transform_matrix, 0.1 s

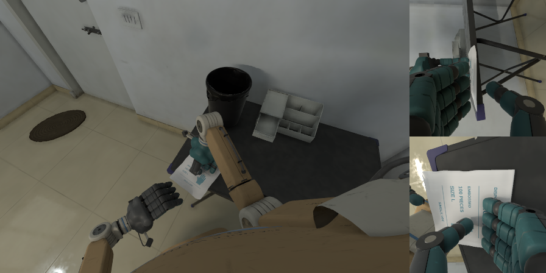R 425 -141 773, -7 13 -99, 53 -83 -15, 15, tips 0 -22 180, 43 19 183, 14 19 183, -14 19 183, -43 19 183. L 354 21 744, 26 -95 -16, -4 16 -99, 30, tips 0 29 180, 43 -26 183, 14 -26 183, -14 -26 183, -43 -26 183. Camera 86 -25 1498, 55 -21 -81, -35 -94 0
right matrix: 0.843 0.533 -0.074 0.425 0.538 -0.833 0.130 -0.141 0.008 -0.150 -0.989 0.773; gripper: 0.015; thumb: 0.000 -0.022 0.180; index: 0.043 0.019 0.183; middle: 0.014 0.019 0.183; ring: -0.014 0.019 0.183; little: -0.043 0.019 0.183
left matrix: -0.966 -0.037 0.257 0.354 -0.260 0.161 -0.952 0.021 -0.006 -0.986 -0.165 0.744; gripper: 0.030; thumb: 0.000 0.029 0.180; index: 0.043 -0.026 0.183; middle: 0.014 -0.026 0.183; ring: -0.014 -0.026 0.183; little: -0.043 -0.026 0.183

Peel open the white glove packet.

right matrix: 0.843 0.534 -0.073 0.425 0.539 -0.832 0.133 -0.141 0.010 -0.151 -0.988 0.772; gripper: 0.016; thumb: 0.000 -0.023 0.180; index: 0.043 0.020 0.183; middle: 0.014 0.020 0.183; ring: -0.014 0.020 0.183; little: -0.043 0.021 0.183
left matrix: -0.966 -0.037 0.257 0.355 -0.260 0.162 -0.952 0.016 -0.006 -0.986 -0.166 0.743; gripper: 0.029; thumb: 0.000 0.028 0.180; index: 0.043 -0.025 0.183; middle: 0.014 -0.025 0.183; ring: -0.014 -0.025 0.183; little: -0.043 -0.025 0.183
